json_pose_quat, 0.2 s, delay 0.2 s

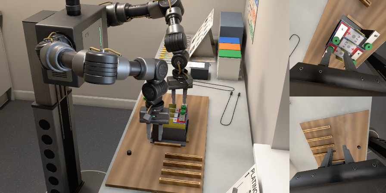R 497 -295 188, 0 0 -100, -99 -16 0, 31. L 529 24 179, 1 0 -100, -91 -42 -1, 38. Base. Camera 798 -1446 1009, -25 84 -48, 96 28 -1
{"right": {"position": [0.497, -0.295, 0.188], "rotation": [0.001, 0.761, -0.648, 0.002], "gripper": 0.031}, "left": {"position": [0.529, 0.024, 0.179], "rotation": [0.001, -0.842, 0.539, -0.004], "gripper": 0.038}, "base": [0.000, 0.000, 0.000]}

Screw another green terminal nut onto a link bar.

{"right": {"position": [0.497, -0.294, 0.188]}, "left": {"position": [0.471, 0.081, 0.166], "rotation": [-0.002, -0.989, 0.149, 0.000]}}
